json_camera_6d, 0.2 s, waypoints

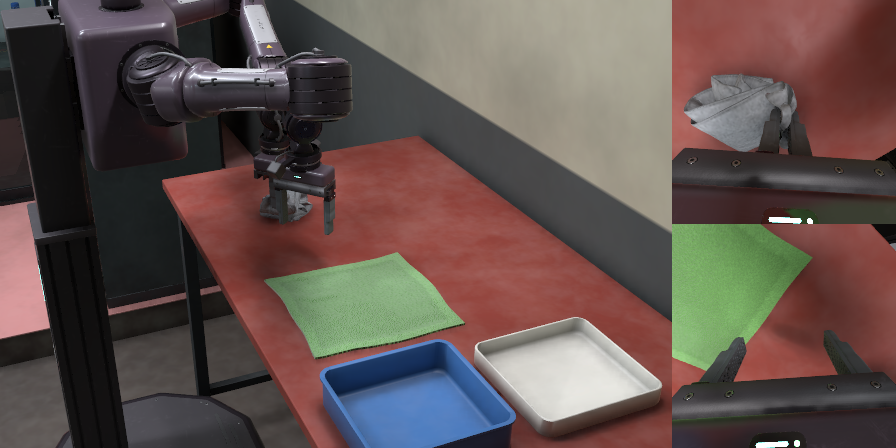R -59 -4 1739, 2 89 46, -89 -20 42, 90. L -125 -49 1941, 2 89 46, -45 42 -79, 8. Base. Camera 1693, -2 -89 -46
{"right": {"position": [-0.059, -0.004, 1.739], "rotation": [-0.465, 0.415, -0.782, -0.885, -0.199, 0.421], "gripper": 0.090}, "left": {"position": [-0.125, -0.049, 1.941], "rotation": [0.890, 0.194, -0.412, -0.455, 0.415, -0.788], "gripper": 0.008}, "base": [0.000, 0.000, 0.000]}

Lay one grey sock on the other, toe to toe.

{"right": {"position": [-0.059, -0.003, 1.739], "rotation": [-0.465, 0.415, -0.782, -0.885, -0.198, 0.421], "gripper": 0.090}, "left": {"position": [-0.119, -0.056, 1.946], "rotation": [0.886, 0.197, -0.419, -0.463, 0.411, -0.785], "gripper": 0.006}, "base": [0.000, 0.000, 0.000]}
